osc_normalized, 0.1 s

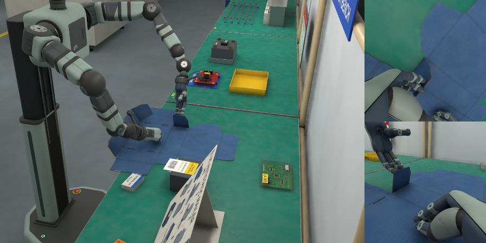R 466 -29 24, -14 74 -66, 98 21 3, 0, tips 11 37 102, 19 42 106, 3 42 105, -9 36 98. L 549 87 116, 3 -94 -35, 0 -35 94, 79, tips 12 10 103, 18 -89 104, 4 -74 107, -11 -90 102. Base. Camera 933 -1542 940, -20 86 -47, 97 23 2

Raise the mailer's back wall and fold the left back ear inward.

[0.000, 0.000, 0.000, 0.000, 0.000, 0.000, 0.99, 0.000, 0.000, 0.000, 0.000, 0.000, 0.000, 0.000, 0.000, 0.000, 0.000, 0.000, 0.000, 0.007, -0.057, -0.073, 0.000, 0.000, 0.000, -1.00, 0.000, 0.000, 0.000, 0.000, 0.000, 0.000, -0.005, -0.018, 0.000, 0.000, 0.000, 0.000, 0.000, 0.000, 0.000]
